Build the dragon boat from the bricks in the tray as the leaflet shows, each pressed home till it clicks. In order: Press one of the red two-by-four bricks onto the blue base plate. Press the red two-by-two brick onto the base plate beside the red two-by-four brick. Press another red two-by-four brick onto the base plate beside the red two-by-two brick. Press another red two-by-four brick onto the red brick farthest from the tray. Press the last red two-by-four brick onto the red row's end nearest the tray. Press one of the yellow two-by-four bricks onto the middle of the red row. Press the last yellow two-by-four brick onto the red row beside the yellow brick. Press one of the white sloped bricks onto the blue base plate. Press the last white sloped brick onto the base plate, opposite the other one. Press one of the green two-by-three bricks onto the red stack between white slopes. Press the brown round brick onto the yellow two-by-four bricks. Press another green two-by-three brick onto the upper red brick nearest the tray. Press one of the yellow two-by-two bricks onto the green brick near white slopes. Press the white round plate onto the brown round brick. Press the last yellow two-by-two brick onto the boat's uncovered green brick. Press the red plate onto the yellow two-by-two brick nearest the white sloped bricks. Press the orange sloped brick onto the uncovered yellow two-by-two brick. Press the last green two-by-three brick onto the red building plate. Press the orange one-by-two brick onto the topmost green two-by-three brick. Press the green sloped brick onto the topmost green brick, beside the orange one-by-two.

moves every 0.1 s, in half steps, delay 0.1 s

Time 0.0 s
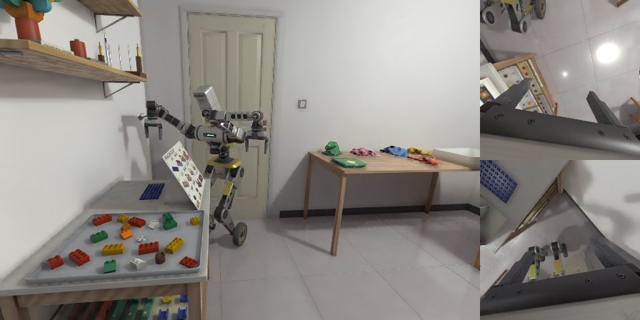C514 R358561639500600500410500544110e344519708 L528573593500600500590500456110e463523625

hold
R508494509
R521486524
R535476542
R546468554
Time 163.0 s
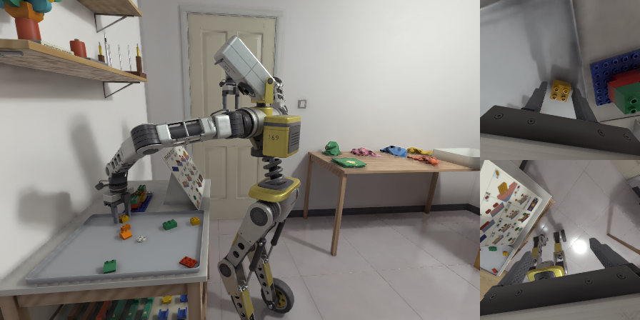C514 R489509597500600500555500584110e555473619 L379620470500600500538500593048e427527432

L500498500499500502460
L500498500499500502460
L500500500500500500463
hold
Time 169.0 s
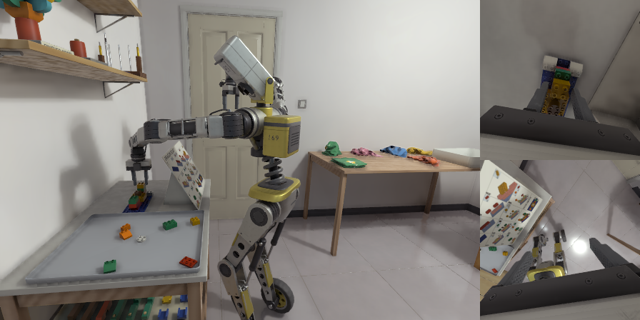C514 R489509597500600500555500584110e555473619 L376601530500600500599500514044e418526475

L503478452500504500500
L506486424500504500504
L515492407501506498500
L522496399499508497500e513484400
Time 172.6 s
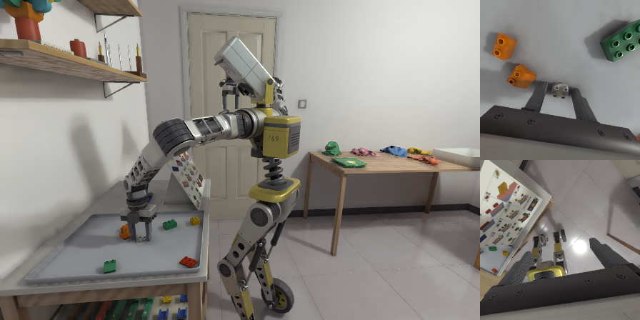C514 R489509597500600500555500584110e555474619 L412621437500600500599500489030e457521402

L500500500500500500469
hold
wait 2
L500486500
L499470502
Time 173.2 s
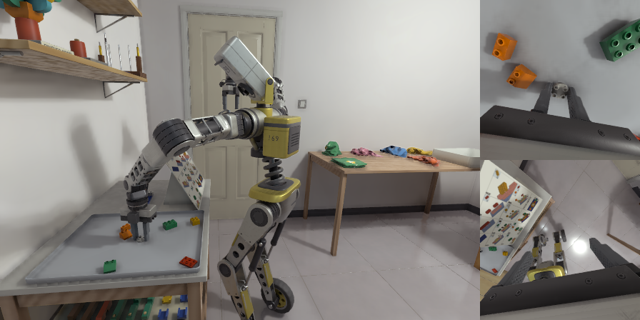C514 R489509597500600500555500584110e555474619 L412620437500600499599500489030e457521402

L493450514502498501500
L485438529
L473440552500496500500
L461448573498492499500
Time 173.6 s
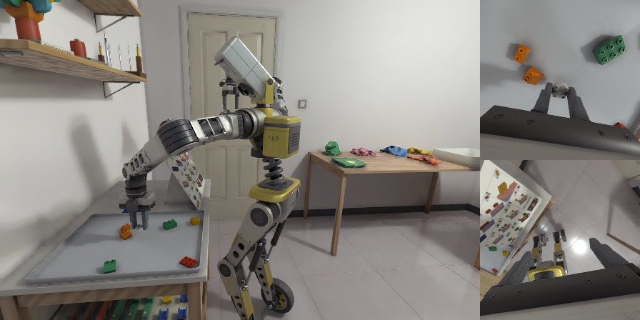C514 R489509597500600500555500584110e555474619 L409608443500600500600500490030e458520401

L451460587499490497500
L446470589500490500500
Re499500502 L446480591500492500500e422494561
L443486592500492500500
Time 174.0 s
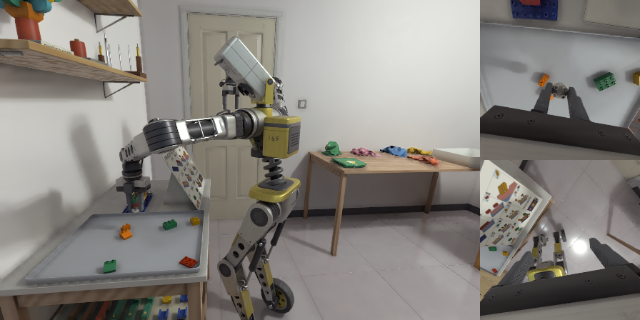C514 R489509597500600500555500584110e555474619 L398601462501600500600499497030e443521412

L441486593501490503500
L447494593500490500500
L451496595500492500500
L454498598500492500500
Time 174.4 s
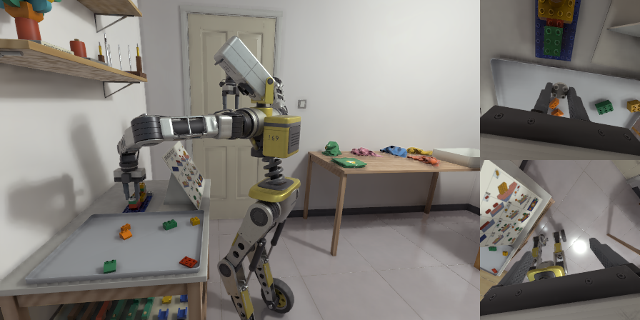C514 R489509597500600500555500584110e555474620 L386599483501600499600499504030e428520430

L461500601501490503500
L467502603501490503500
L475504597499492502500
L485508588500492500500
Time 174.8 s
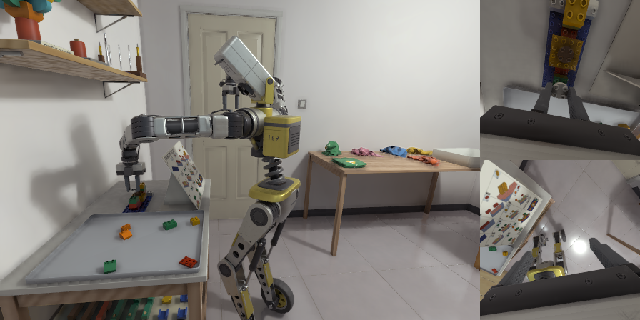C514 R489509597500600500555500584110e555474620 L379600504500600499599500511030e420522450

L491514565
L498518540502498501500
L499514519502498501500
L500510506
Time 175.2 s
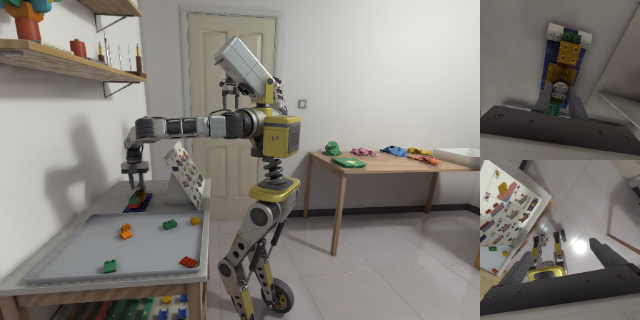C514 R489509597500600500555500584110e555474620 L378603515500600500599500514030e418524460

hold
hold
hold
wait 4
L498504499500502500500
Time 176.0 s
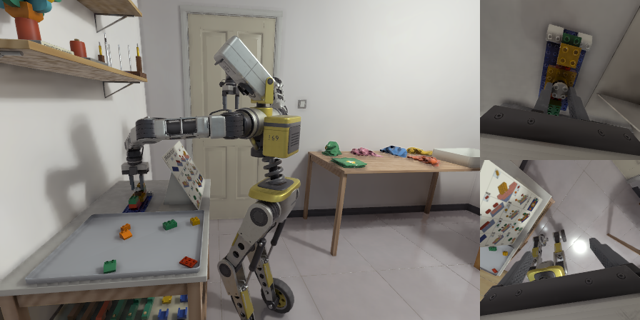C514 R489509597500600500555500584110e555474620 L378603515500600500599500514030e418524460

L498508499
L500510500502502501500
L500512500e499498504
L501518498500500500500
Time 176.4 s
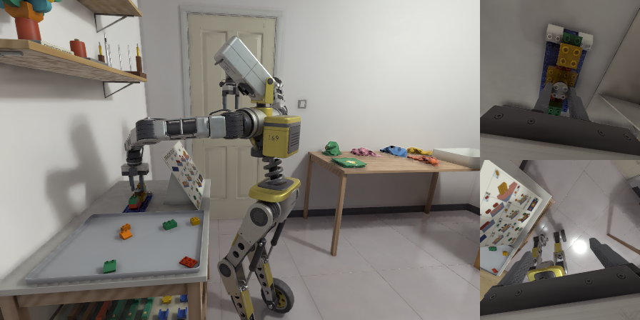C514 R489509597500600500555500584110e555473620 L378605514500600501599500513030e418525460

L503522499498500499500
L503528497
L504532495
hold
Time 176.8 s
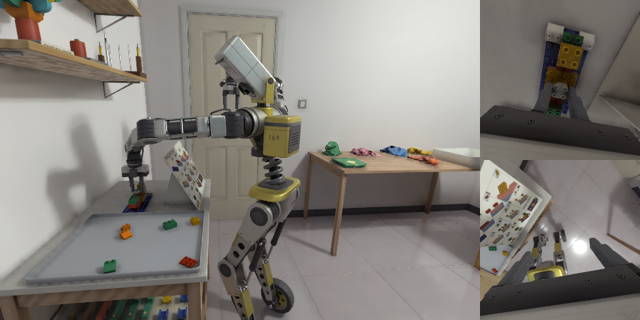C514 R490509597500600500555500584110e555473620 L378606515500600501599500513030e418525461

hold
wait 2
L503518497
L501504498500500500514
L500502500
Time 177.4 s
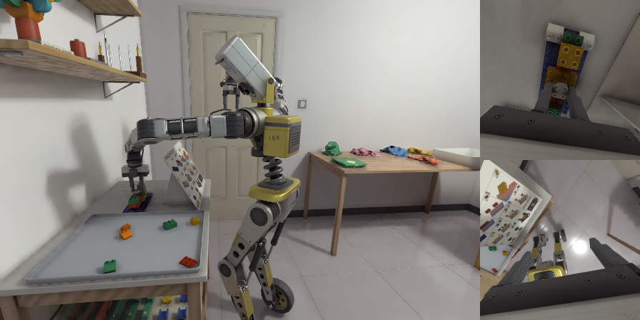C514 R489509597500600500555500584110e555474620 L378606515500600501599500513030e418525460

hold
hold
L500498500
hold
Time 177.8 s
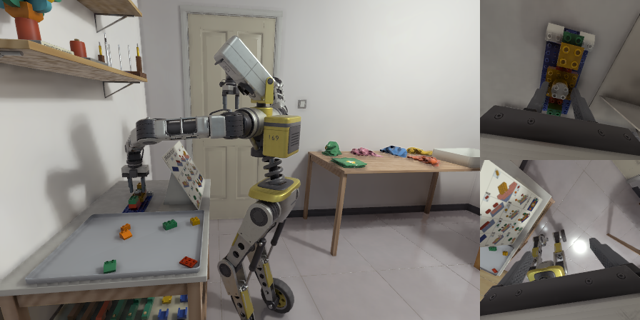C514 R489509597500600500555500584110e555473620 L378606514500600501599500513044e418525460

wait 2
L501488496
L503476491
L508470473500504500500
L515472452501510498500
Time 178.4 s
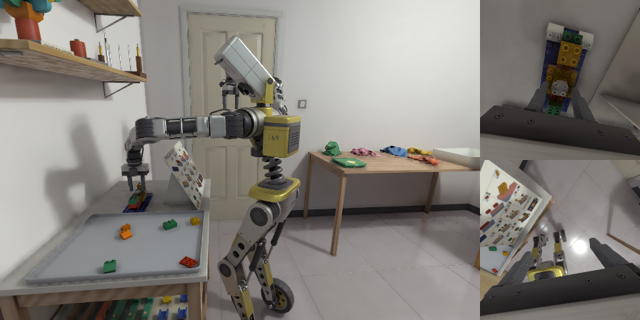C514 R489509597500600500555500584110e555473620 L379602512500600501599500512044e419523456

L524480428501518498500
L531492409501524496504
L534496400501528496500
L537498398501530496500
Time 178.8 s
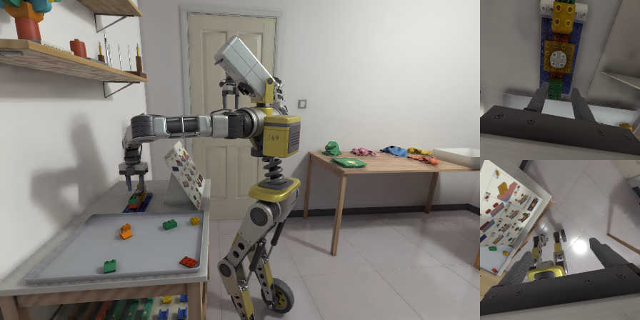C514 R489509597500600500555500584110e555473620 L385599494501600502600499496048e424520438

L537498398501534496500
L539498399501536496500
L545500406503536497500
L555502414504536495500
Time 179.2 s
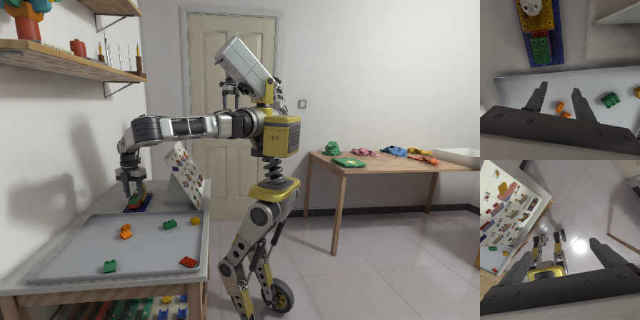C514 R489509597500600500555500584110e555473620 L392599475504600503596497473048e436520419

L568504429504536495500
L580506448503536497500
L592510470503536497500
L600514489503536497500
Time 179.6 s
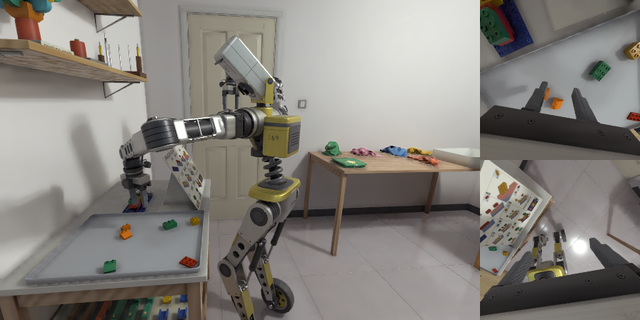C514 R489509597500600500555500584110e555473620 L408600461507600504585496448048e450521406

L605518504503534497500
L607518511503532497500e542502477
L606518513503532497500e537502481
L602518518505530498500e525502490
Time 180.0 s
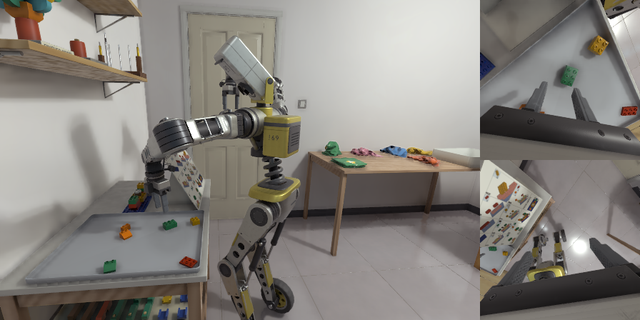C514 R489509597500600500555500584110e555474620 L431604462510599505569497428048e459521401

L597520520505526498500
L589522518503522497500
L567522514503514499500
L545520510503508499500
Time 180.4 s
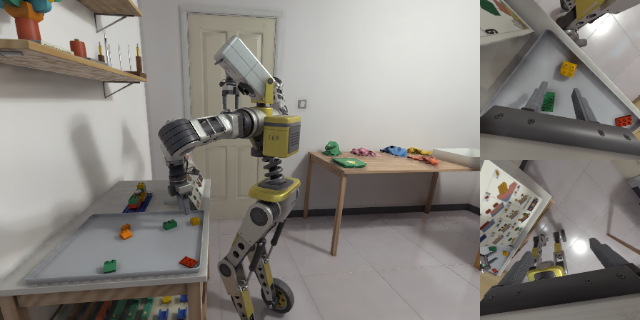C514 R489509597500600500555500584110e555473620 L451608465512599506554498416048e460520400

L523516506501504498500
L508510501
hold
hold
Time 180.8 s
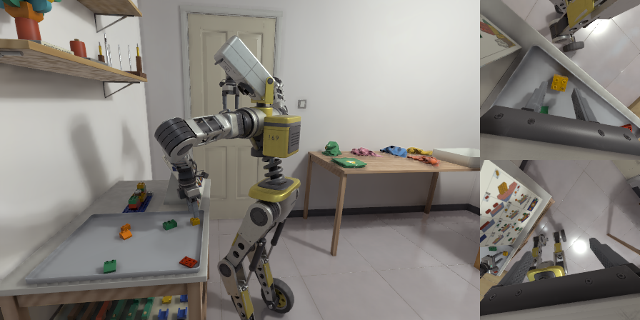C514 R489509597500600500555500584110e555473620 L455611466513599506552498415048e458521401

hold
L499514502
L499528502
L500534500
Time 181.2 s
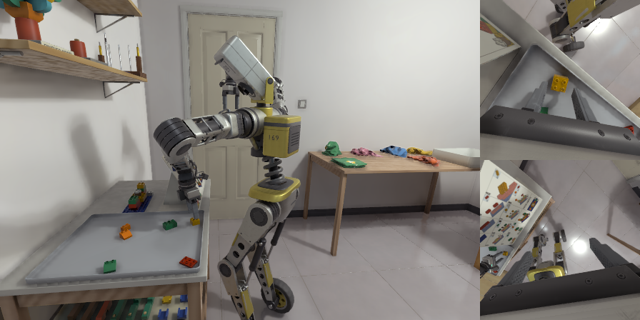C514 R489509597500600500555500584110e555473620 L455614467513599506552498415048e456521403

L500532500
L500524500
L502514501
L500506500
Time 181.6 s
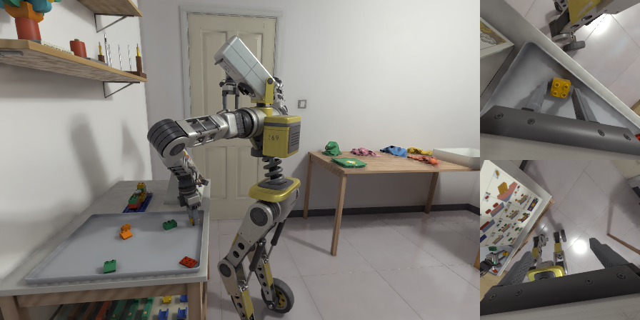C514 R489509597500600500555500584110e555473620 L455619467513599506552498415048e452522405

hold
hold
L500500500500500500460
L500500500500500500460
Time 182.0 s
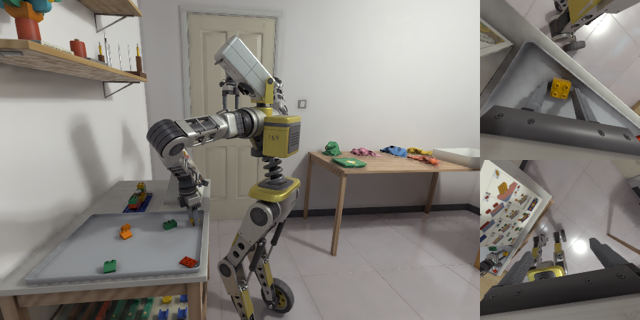C514 R489509597500600500555500584110e555473620 L455619466513599506552498415033e452522405

L500500500500500500467
hold
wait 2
L500486500
L496470499
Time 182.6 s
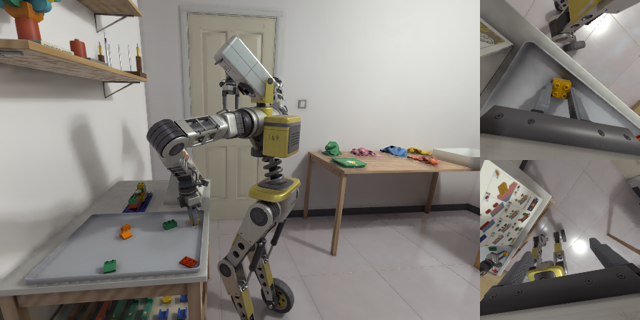C514 R489509597500600500555500584110e555473620 L455617466513599506552498415030e452522405

L484454492500496500500e533484478
Re500500500 L467442486500488500500e546478474
L443442475500480500500e551484476
L422450469500474500500
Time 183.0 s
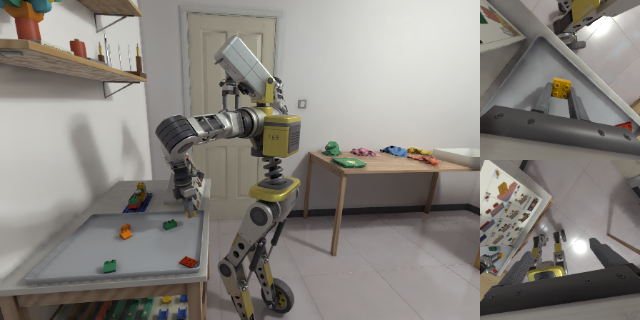C514 R489509597500600500555500584110e555473620 L446605462512599507561499421030e462518399

L406460472500466500500
L399470478500464500500
L400478489500464500500
L405484497498462499500
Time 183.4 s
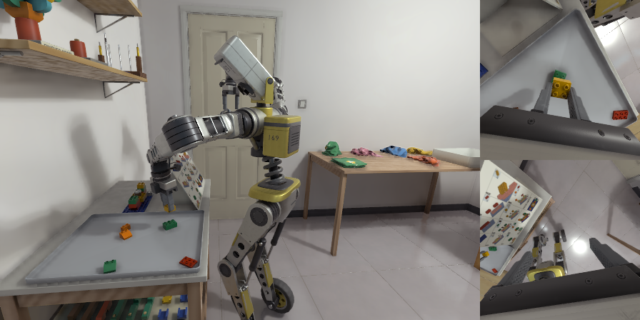C514 R489509597500600500555500584110e555473620 L427600459510599510578498437030e462519400

L410488508499462502500
L413492517499464502500
L415494529499464502500
L419496541500462500500
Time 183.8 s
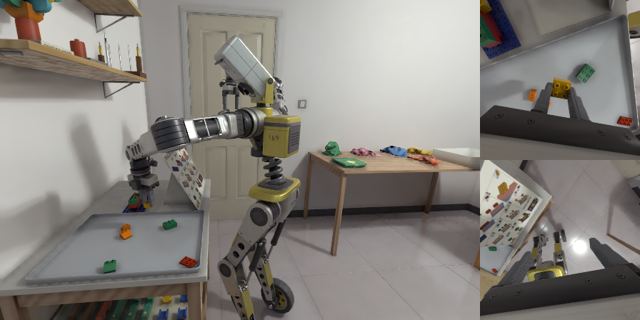C514 R489509597500600500555500584110e555473620 L408598462507599512592498461030e451520406

L424498551499462502500
L428500559499464502500
L430500570499464502500e438504560
L435502579500462500500e439498567
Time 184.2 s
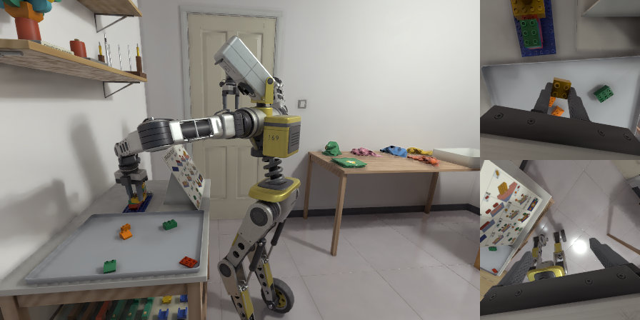C514 R489509597500600500555500584110e555473620 L392598475504599513599498489030e437522418

L442504583501466503500
L452508578499470502500
L467514560500478500500
L482518538502488501500
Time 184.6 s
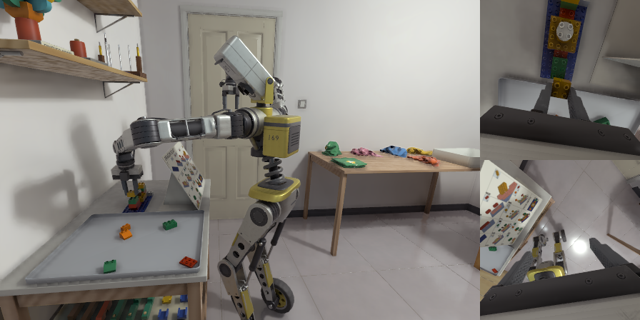C514 R489509597500600500555500584110e555473620 L381599491500599513599498511030e427523432

L492514516502494501500
L498510506
hold
hold
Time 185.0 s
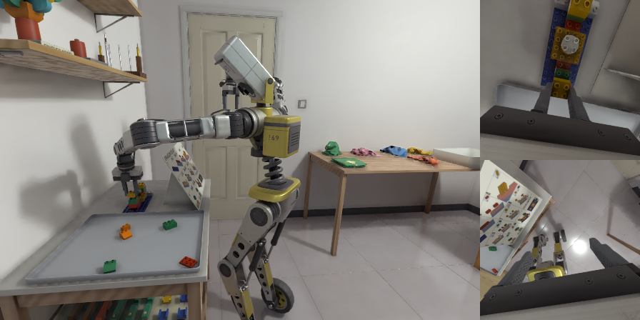C514 R489509597500600500555500584110e555473620 L380602494500599514599498514030e426524435

hold
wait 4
L501504498
L501508498499502502500
L501510498
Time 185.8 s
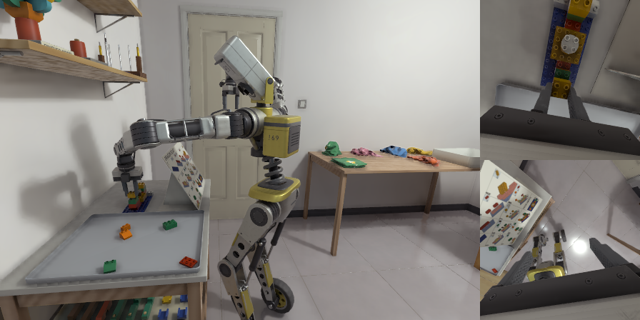C514 R489509597500600500555500584110e555473620 L381602493499599514599499513030e426524434

L500512500500500500500
L500518500
L502524501499500497500
L505538498
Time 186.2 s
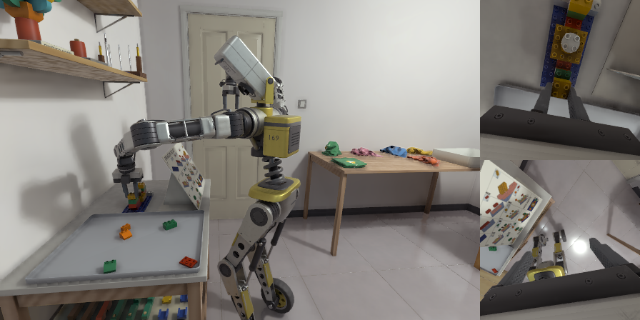C514 R489509597500600500555500584110e555473620 L380604493499599515599499513030e426525435

L505548498
L506550496495500496500
hold
hold
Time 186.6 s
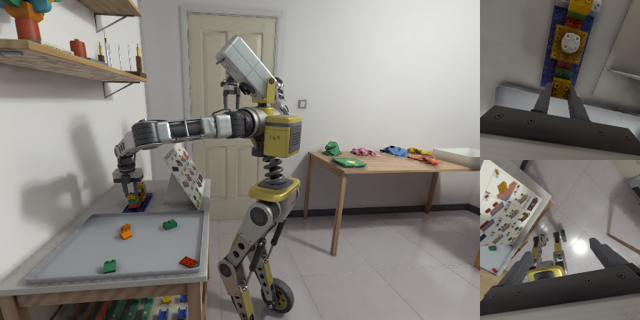C514 R490509597499600500555500584110e555473620 L380604494499599515599499514030e425525435

hold
L503530497497502497500
L501510498499502497500
L500502500
L502496501498500499500
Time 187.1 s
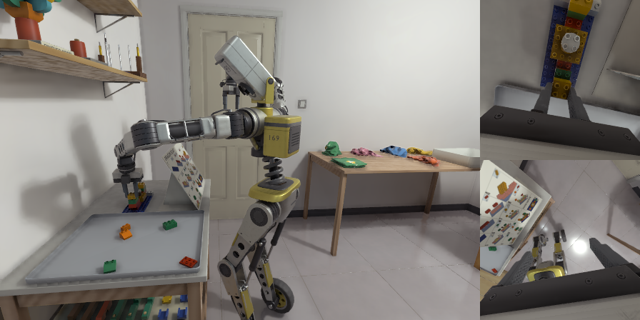C514 R489509597500600500555500584110e555474620 L380604494500599515599499513030e426525435

hold
L500496500
hold
hold
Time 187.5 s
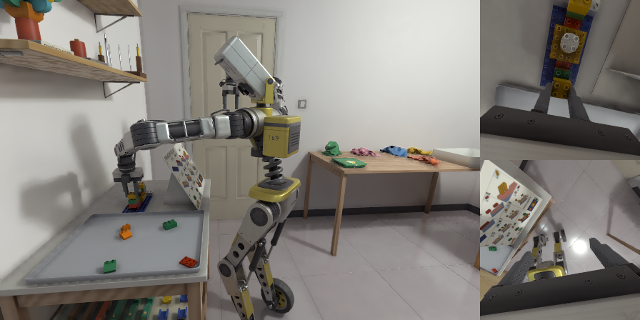C514 R489509597500600500555500584110e555473620 L381603494500599514599499513030e426525435

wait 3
L499500502
L499500502499500502500
L499504502
L500510500
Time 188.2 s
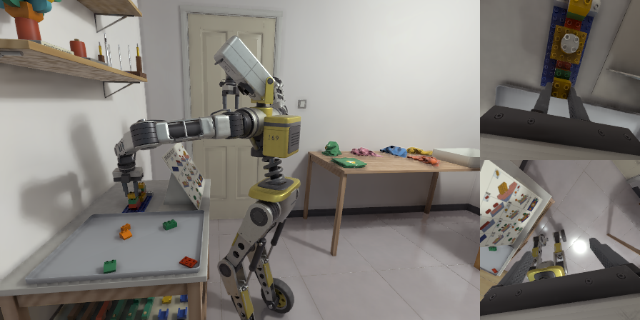C514 R489509597500600500555500584110e555473620 L380603494499599513599500513030e426525435

L501518498
L503524499
L503532497499500497500
L505540498
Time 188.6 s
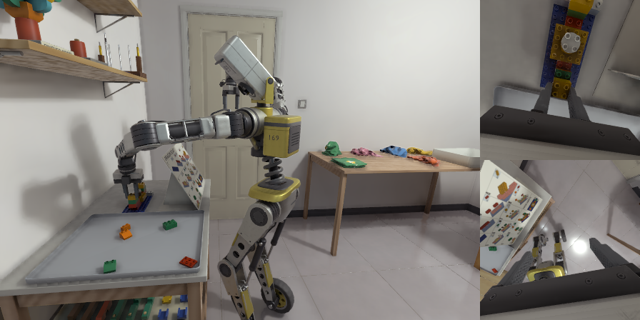C514 R490509597500600500555500584110e555473620 L380605494499599514599499513030e425526436

L505542498
hold
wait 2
L506548496497500497500
L508554496
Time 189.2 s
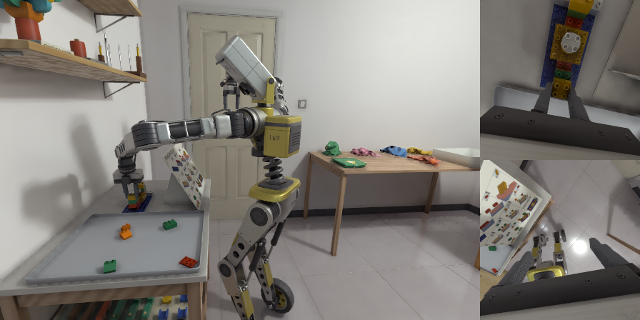C514 R490509597499600500555500584110e555473620 L380605494498599514599500513030e425526436

hold
hold
L503532497497502497500
L501512498499502497500
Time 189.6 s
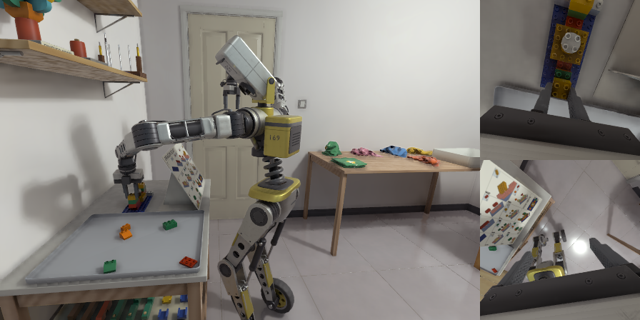C514 R490509597500600500555500584110e555474620 L380605494498599514599500513030e425526435

L500502500
L500496500500500500500
hold
L500496500
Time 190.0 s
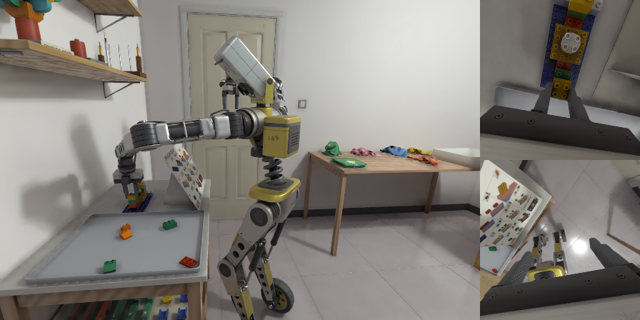C514 R489509597500600500555500584110e555474620 L380604494498599514599500513030e426526435

hold
hold
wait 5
L500504500
L502512501501500498500
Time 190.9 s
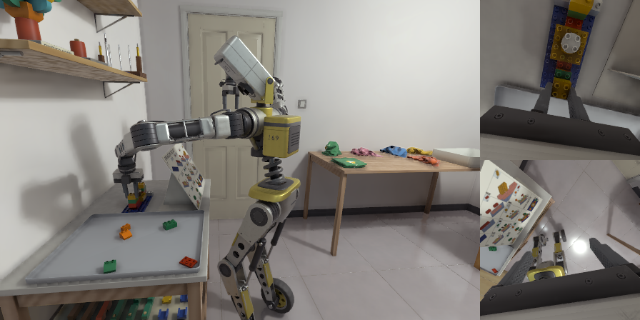C514 R489509597500600500555500584110e555473620 L380604494498599514599500513030e426526435

L503526499499500497500
L505538498497500497500
L506542496
hold
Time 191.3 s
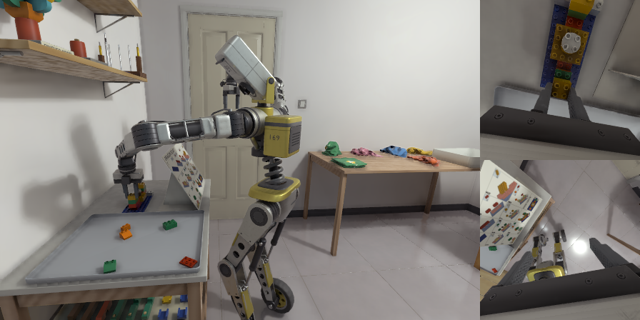C514 R490509597499600500555500584110e555473620 L380605494498599514599500513030e425526436

hold
hold
L503526497499502497500
L501510498
L501502498500500500500
